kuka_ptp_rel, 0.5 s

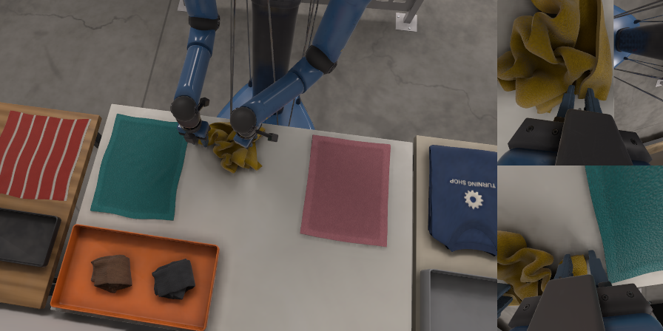R joints 0 -12 109 4 -94 8, 368 -201 855, 4 8 -100, -14 -99 -8, 33. L joints -40 6 93 3 -109 -72, 347 -23 878, -16 7 -99, -91 38 17, 23. Torso joints 776. Base. Camera 822 53 2039, -31 -6 -95, -14 99 -1

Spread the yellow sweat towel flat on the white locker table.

R: PTP_REL {A1 -1.47, A2 0.13, A3 0.01, A4 0.42, A5 -0.04, A6 1.47}
R: GRIP(20.5)
L: PTP_REL {A1 -0.09, A2 0.17, A3 -0.41, A4 0.58, A5 -1.88, A6 0.27}
L: GRIP(10.8)
